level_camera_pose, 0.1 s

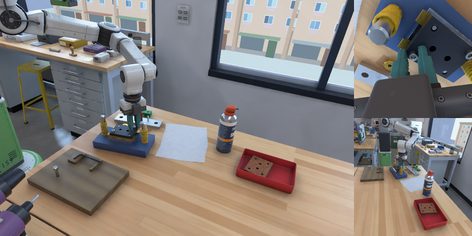R -156 579 889, 0 100 0, -85 0 -52, 19. Base. Camera 667, 2 51 86, 100 -4 0
R461645472500600500415500448019 B500500500

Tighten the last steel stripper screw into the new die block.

R461645472500600500451500413019
